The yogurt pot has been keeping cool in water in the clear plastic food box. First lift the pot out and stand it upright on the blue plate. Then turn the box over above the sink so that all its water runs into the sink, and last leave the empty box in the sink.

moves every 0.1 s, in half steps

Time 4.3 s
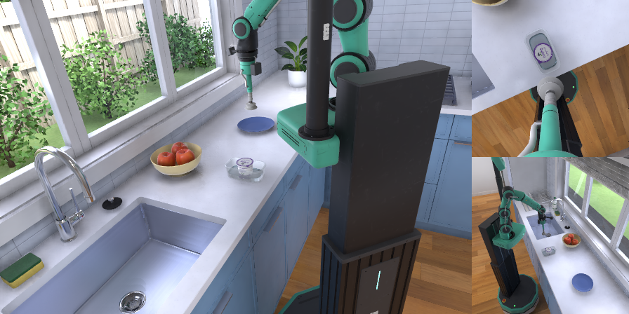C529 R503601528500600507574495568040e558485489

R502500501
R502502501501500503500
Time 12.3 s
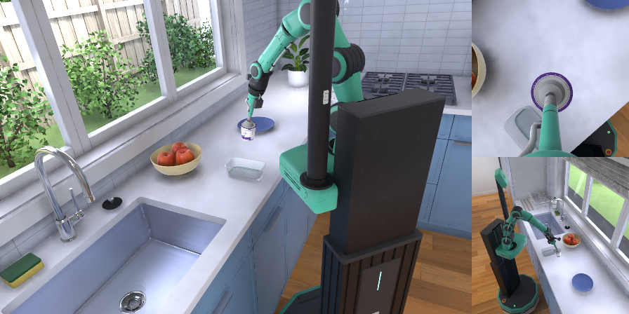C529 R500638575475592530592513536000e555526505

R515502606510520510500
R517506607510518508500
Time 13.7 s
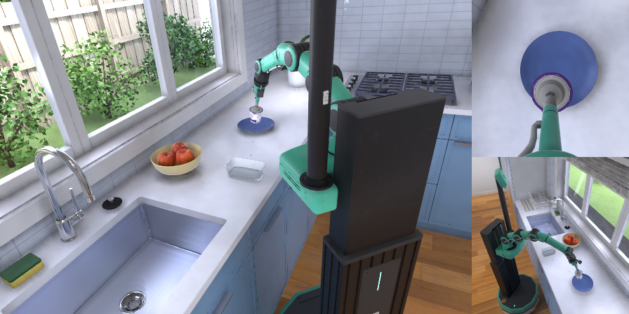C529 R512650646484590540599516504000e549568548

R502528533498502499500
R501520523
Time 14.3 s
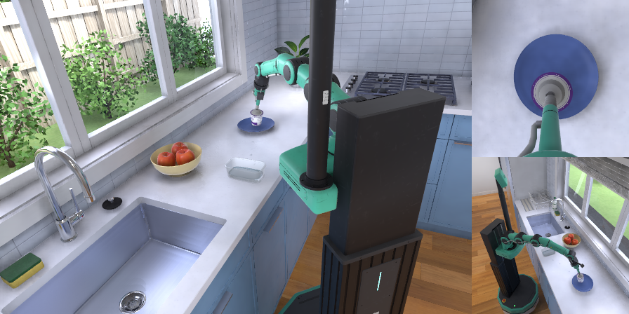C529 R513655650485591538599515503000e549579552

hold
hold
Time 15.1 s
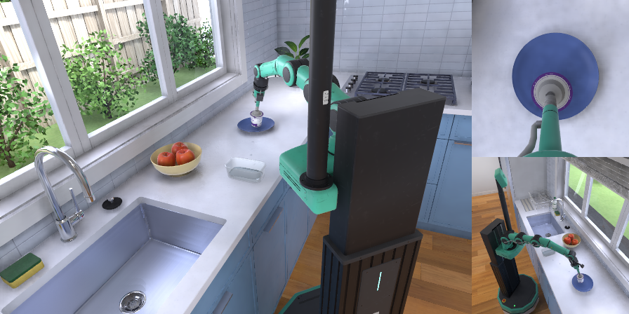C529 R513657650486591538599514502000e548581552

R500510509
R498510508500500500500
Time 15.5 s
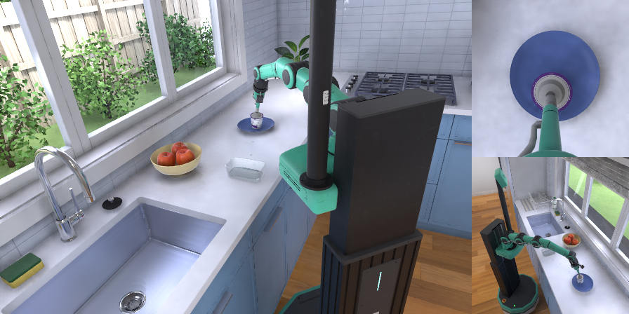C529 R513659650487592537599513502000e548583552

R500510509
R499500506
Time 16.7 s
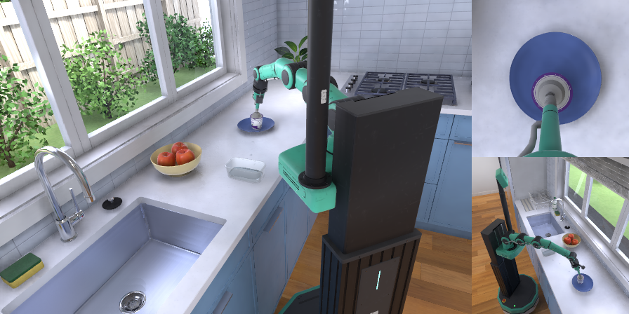C529 R512660652487592537599513502040e548583552

hold
R504500493
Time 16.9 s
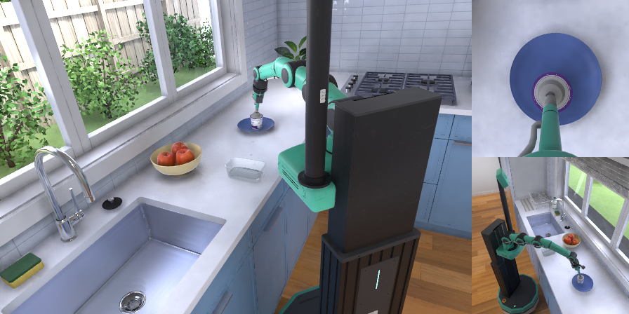C529 R512660652487592537599513502040e548581552

hold
hold
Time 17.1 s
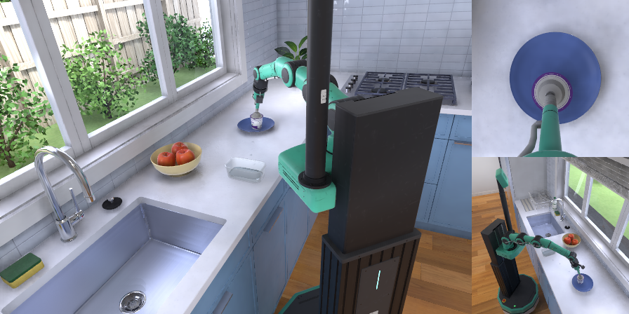C529 R512660651487592537599513502040e548581552

R503494495
R504486489504500502500
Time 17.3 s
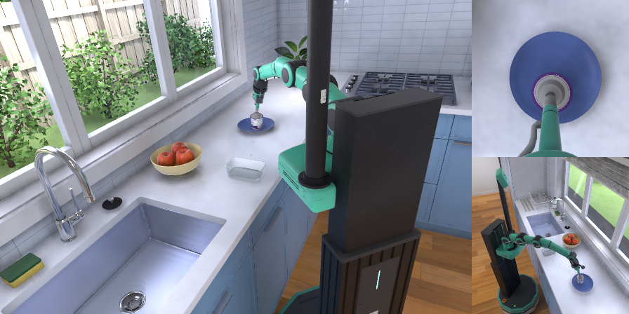C529 R512660651487592537599513502040e548580552

R504476477506498501500
R503468461508498502500
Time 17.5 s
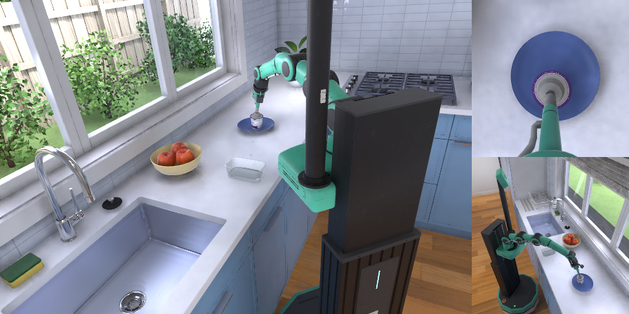C529 R513658649486591539599514503040e548573550

R499462443509496505500
R498464424509494505500
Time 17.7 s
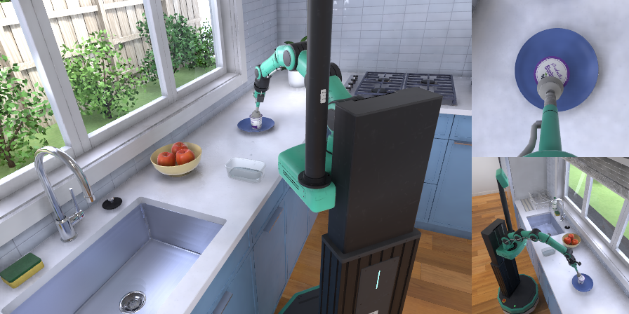C529 R512654643484589543599515505040e549562545

R494470410507492504500
R492478402504492502500
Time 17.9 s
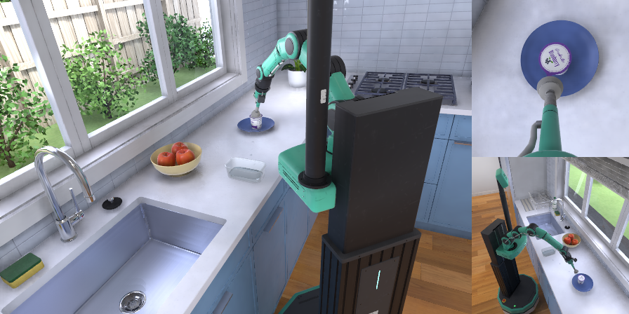C529 R511650634481587545598517508040e550551538

R491484399502492501500
R491486399500490500500
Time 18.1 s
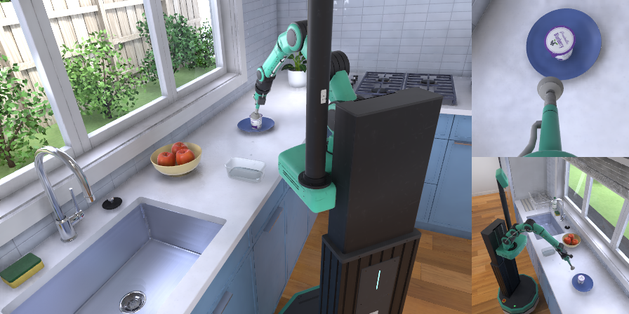C529 R510649626480587546598517511040e551544531

R491488399497488501500
R490490401497488501500
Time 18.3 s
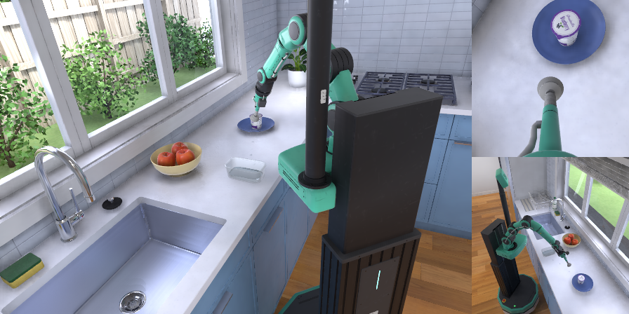C529 R509647615478586546597517515040e552538525

R490492401498488499500
R491494399498488499500
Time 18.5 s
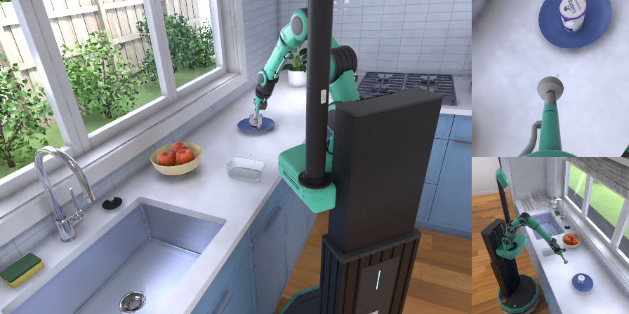C529 R507646601476587544597517520040e553534519

R491496399499486502500
R491498399497486501500
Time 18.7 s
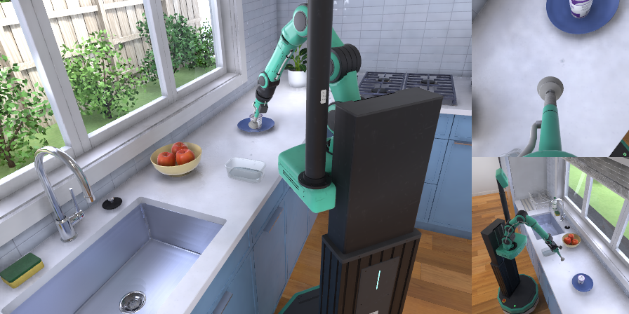C529 R506646593474586543596517524040e554530513

R490500401498484499500
R488504400496484498500
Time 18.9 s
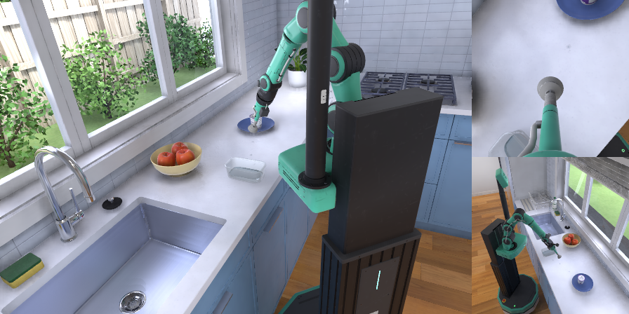C529 R505646579471587541594517530040e555528507

R488506400495482497500
R488508400493482496500
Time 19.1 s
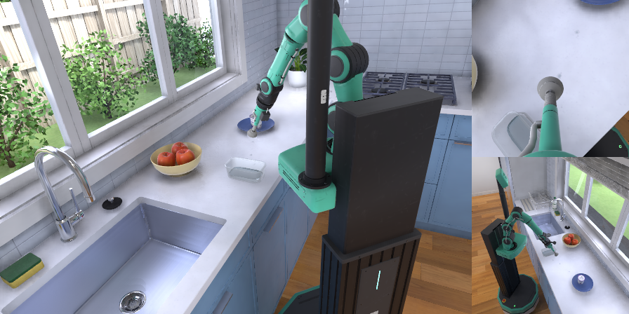C529 R504647568470587538592516536040e557526502

R488512400494480494500
R488514400492478493500
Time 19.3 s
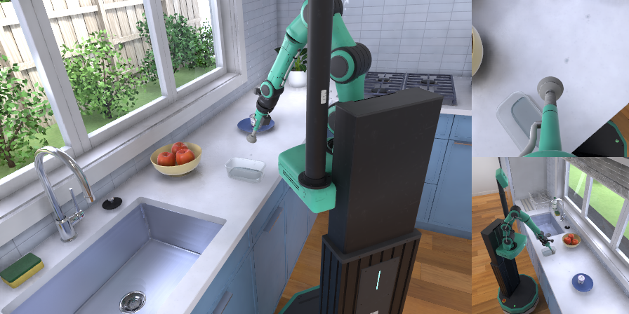C529 R502648557469589534589515543040e557525498

R488514400492478493500
R488514405492478493500
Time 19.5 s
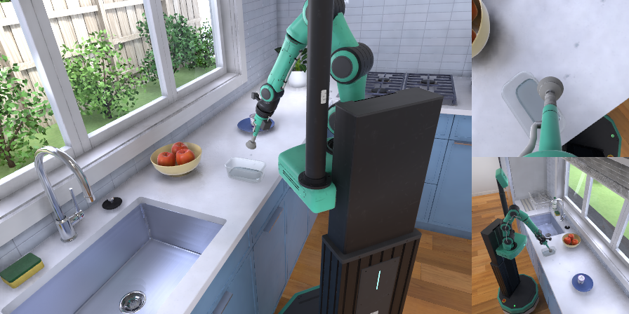C529 R501650546468590529586514550040e558524495

R489514419494480494500
R492512436494484494500
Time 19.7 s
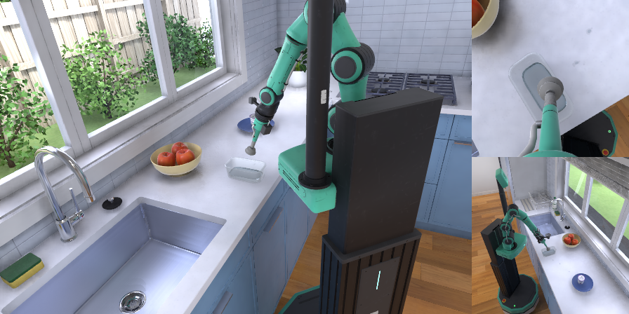C529 R500652537469592525582513556040e558524492

R493508455495490497500
R495504472496494498500
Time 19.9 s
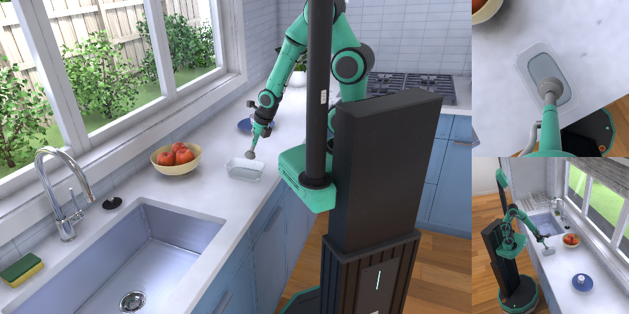C529 R499653533469592522580512559040e557524491

R499502486
hold
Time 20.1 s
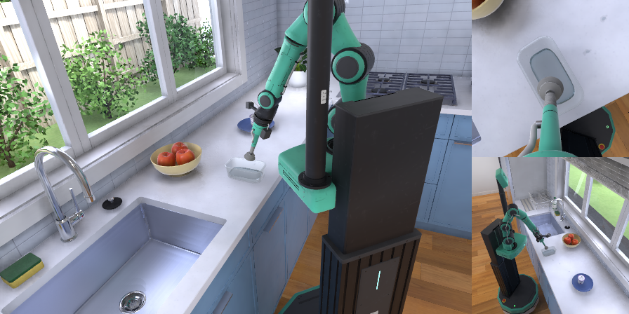C529 R499653531469593521579512560040e557524491

hold
hold
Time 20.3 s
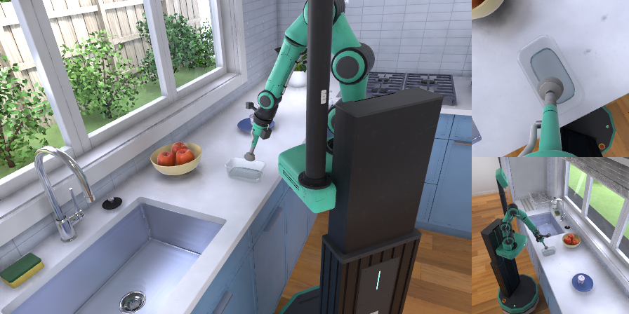C529 R499653530469593521579513560040e557524491

R499508502498500499500
R498520504497500496500
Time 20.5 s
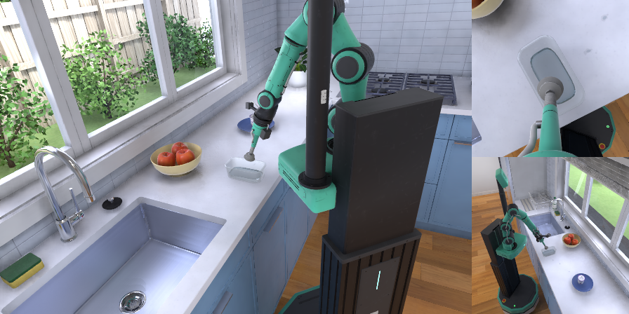C529 R499654530470593521579513560040e556524492

R496536507495500493500
R493550508493498492500
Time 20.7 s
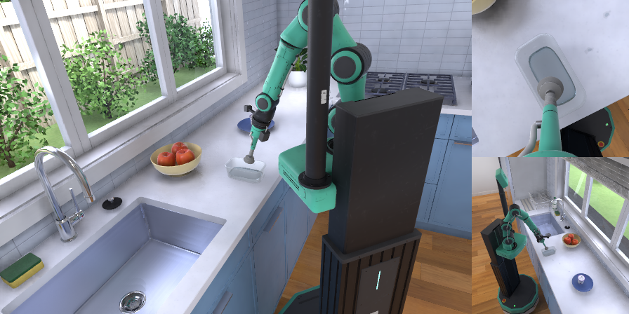C529 R498658531472594519580511560040e552526494

R490558510491500491500
R490560510492500489500
